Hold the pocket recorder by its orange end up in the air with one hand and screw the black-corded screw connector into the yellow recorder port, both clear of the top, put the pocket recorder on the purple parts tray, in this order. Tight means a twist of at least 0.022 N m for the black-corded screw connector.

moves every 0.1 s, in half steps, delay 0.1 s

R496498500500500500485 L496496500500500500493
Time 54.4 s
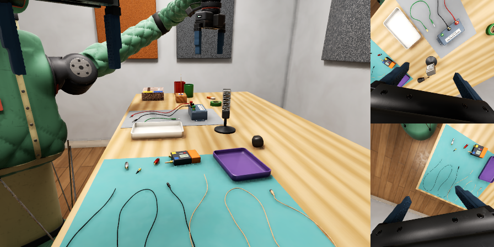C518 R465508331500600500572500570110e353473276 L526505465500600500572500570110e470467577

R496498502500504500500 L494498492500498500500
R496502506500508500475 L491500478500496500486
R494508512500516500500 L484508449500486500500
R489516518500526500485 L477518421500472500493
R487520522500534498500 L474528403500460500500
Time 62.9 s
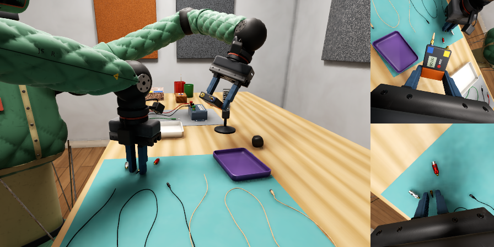C518 R474573376500600500593500464018e387483291 L524539408455586476423476560049e505469538

hold
hold
hold
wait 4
R498482502 L494490502500498500500
R500462502498498498500 L492486506500496502500
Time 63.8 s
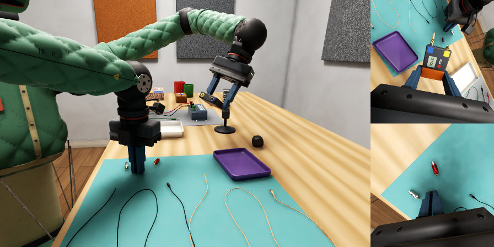C518 R474573376500600500593500463005e387482291 L524539408455586476423476560049e505469539

R508426502498498496500 L490482508500490508500
R516400503496494494500e495454518 L488482510499486514500
R530386503491488484500 L488484510499482516500
R540390506483480473500 L488486508501480516500
R548398506477474465500 L488486506501480516500
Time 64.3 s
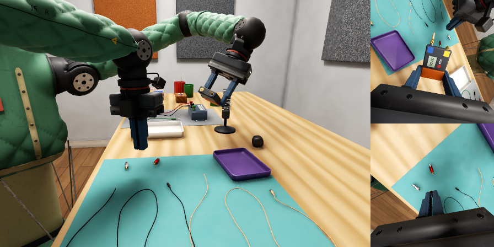C518 R479551376508600496595491469005e384469295 L522536410450581471420468551049e503472544

R550408506475470461500e495444530 L488486506501480518500e506524510
R552420506474468459500 L488488506501480518500
R554424508472466457500 L490486506501480518500
R552432512472466455500 L490486504499480516500
R552436512474468455500e497476516 L490486504499480516500
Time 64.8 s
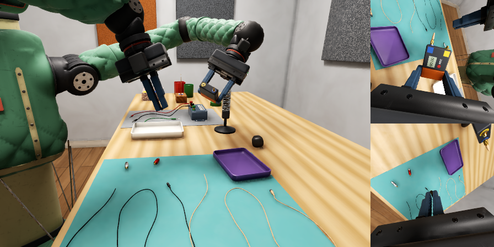C518 R493530378544588481589455502005e381456301 L519533411444573462418455536049e503478549

R553438516474466455500e501482514 L488486504501480518500
R555442520472466455500e508492512 L490486504501480518500
R557448524472466455500e516504509 L490486504501482516500
R559454530474466457500e524514509 L490486502499482516500
R557462538477470461500e534520509 L492486502499484514500
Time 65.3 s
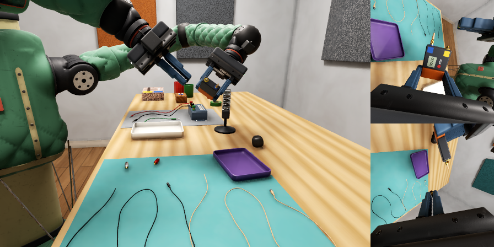C518 R508516383579558482560430539005e381452304 L518530412441565453421443521049e501485555

R552476542481476469500e544528514 L494486500500486512500
R542492544489486480500e549528520 L496488498
R529506539e549524524 L496492496500496502500
R517510529e541520522 L496492496
R507510518e528516513
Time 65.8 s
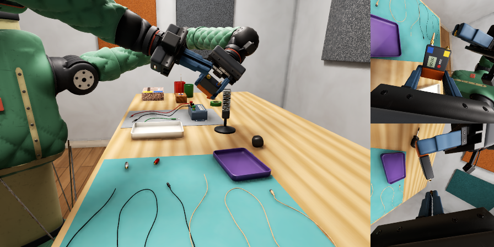C518 R520513394591541489540426554005e390456309 L517528411440561448423437514049e501486557

Re518514507 L496496500500500500500
hold
hold
hold
R496500504496502496500
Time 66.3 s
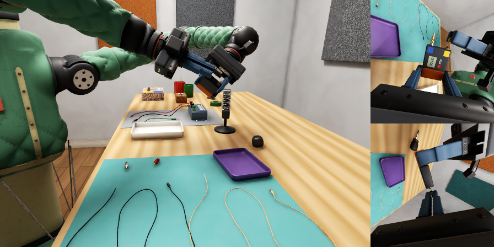C518 R520515395591541489540426554005e391457309 L517528411440561448423437514049e501486557

R494500506494504494500
R494502508
hold
R496500504 L496496502
R496500504
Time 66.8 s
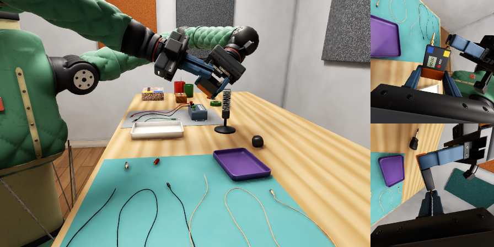C518 R520515396591538486539426555005e393457310 L517528411440561448423437514049e501486556

R496500506
R496498504
R496498504498502504500
R496498502498506510500e511484524
R496498502495508516500
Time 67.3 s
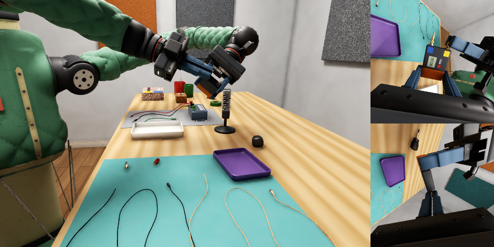C518 R520516397590541484542428555005e394455313 L517528411440561448424437515049e501487557

R496498502495510518500
R496498502493512522500
R496498502493514526500e522472551
R498498502493516528500
R496498502493516528500 L498494500
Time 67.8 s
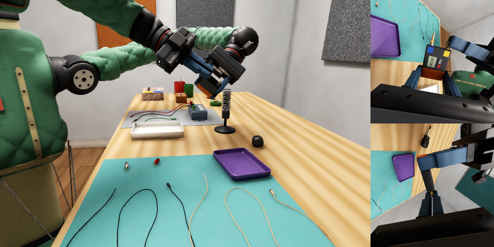C518 R520516397577556471562442553005e396446323 L517528412440561447424437515049e501487557

R496498500493516528500
R496498500493516528500
R496498502493516526500e532498549
R496498504493514526500
R496498504495512522500
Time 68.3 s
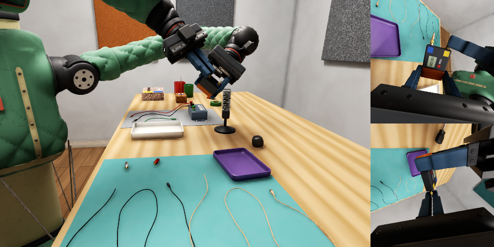C518 R520516397557570457581463546005e401443335 L517528412440561448423437515049e501486557

R496498502497510518500
R496498500497508514500
R496496498498506510500
hold
R498494496
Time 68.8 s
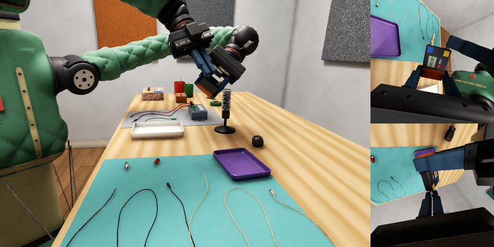C518 R520516397546575452587473541005e404443339 L517528411440561448423437514049e501486556

hold
hold
hold
R498496498498500500516
hold
hold
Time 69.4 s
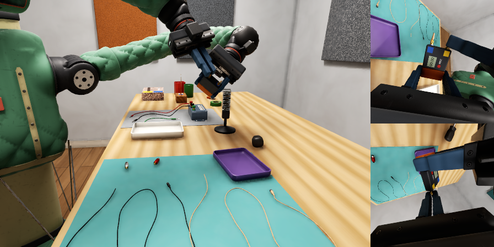C518 R520516397546575452587473542005e404443339 L517528411440561447423437514049e501486556

hold
R496496500502500500500
R496496500508498504500e508516492
R496496500518494509500
R498496498537490515500
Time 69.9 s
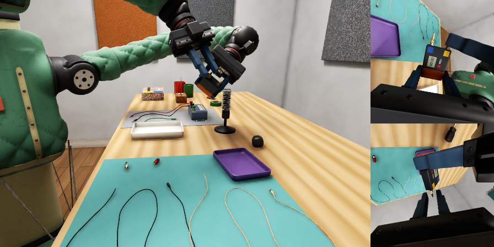C518 R520515396544579457587474542021e403445336 L517528411440561448423437514049e501486556

R498496498553484522500
R498498496561482528500e511602412
R498496500563480528500
R496496504563476522500
R496498504564472512500 L496496502500500500500
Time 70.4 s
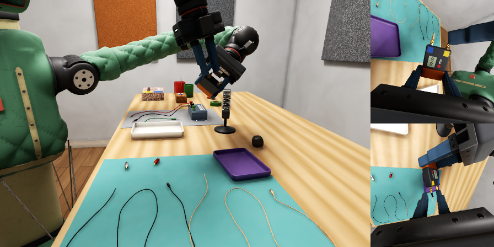C518 R520515396527596508586472542021e404468314 L517528411440561448423437514049e501486557

R496498502560464500500
R496498502556458490500e504644440
R496498504551454482500
R496498506547450474500
R498498506539448469500 L498496504
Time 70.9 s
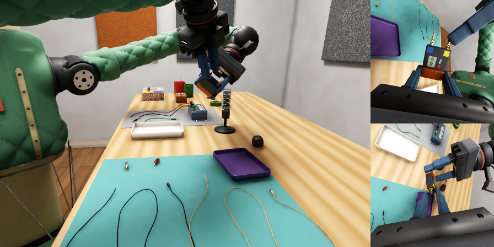C518 R520515397521578559564443551021e404502299 L517528411440561448423437514049e500486557

R496500504535446467500
R496500506531444465500e527618517
R496500504527444463500
R496498506524446461500
R496498506520446459500
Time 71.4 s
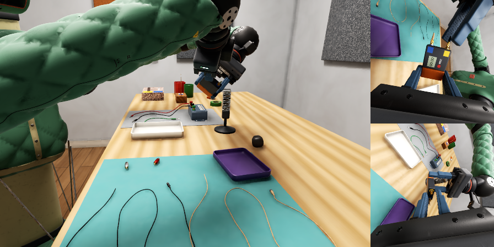C518 R519516397508556582522418554021e407526300 L517528411440561448424437514049e500487557

R496500506516444459500
R496500506512444456500
R496500504510446454500
R496496502508450454500e540508554
R494498502508452450500
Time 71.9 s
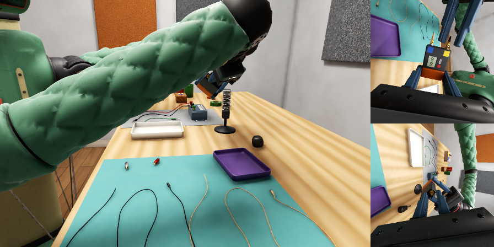C518 R519516398486547587465415540021e416540312 L517528411440561448424437514049e500487557

R494498504508454446500
R496498502510460444500 L496496500
R498496502512464442500e519512531
R496498500514466441500
R496496500516466441500
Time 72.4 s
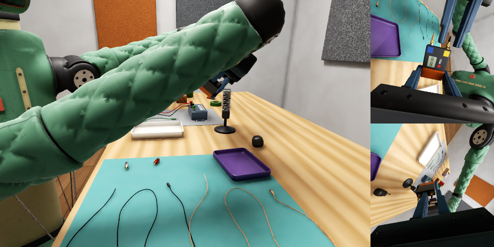C518 R519517399477548585416446508021e421544320 L517528411440561448424437514049e500486557

R496496502516466441500e507504514
R498496502516466439500e504490504
R498496498516466439500
R496496500516466439500e508498510
R496496502516466441500e504490504 L498496502
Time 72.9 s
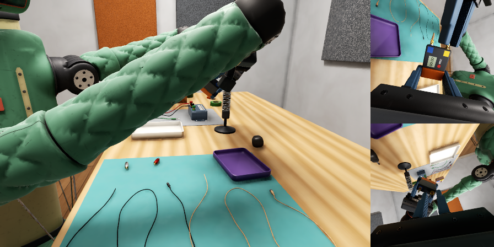C518 R519517399477548585403498475021e422545321 L517528411440561448424437514049e500486557

R496496500514466441500
R496498500514468441500e513508519
R498496502516468441500e506498508
R498496500516470447500e504492504
R496496498512472452500
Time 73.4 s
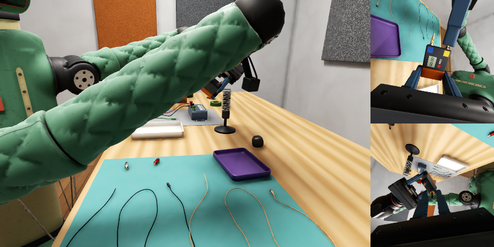C518 R519516399477548585426548453021e422544321 L517528411440561448424437514049e500486557

R496498500507480466500
R496496502505488478500
hold
hold
hold
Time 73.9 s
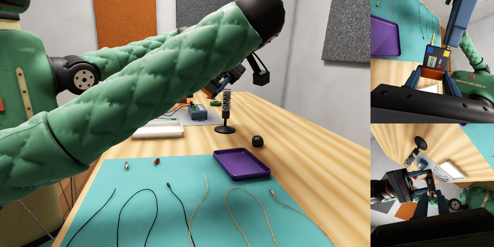C518 R519516399477548584441562448021e422546322 L517528411440561448424437514049e500486557

hold
R498500500502500500492
R498502500502500500479
hold
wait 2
R498496502498504506500
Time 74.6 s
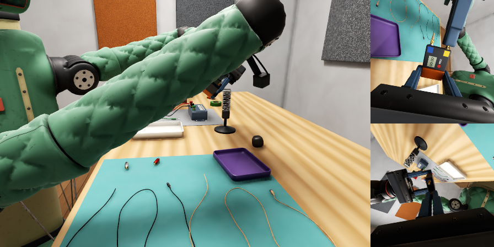C518 R519517399477548585441562449005e422546322 L517528411440561448424437514049e500486557

R498498502491520536500
R498498502481540567500e498470488
R496498500477550587500
R496496500475552591500
R496496502475552589500e497456486
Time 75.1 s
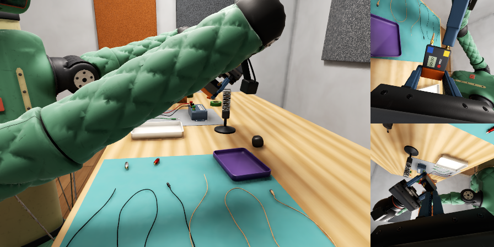C518 R519517399477547585408519465005e420540318 L517528411440561448423437514049e500486557

R498496502475552589500
R496496502475552591500
R496498502477550589500e500458494
R498498502474552593500
R498498502475552591500e498448496 Le506498490
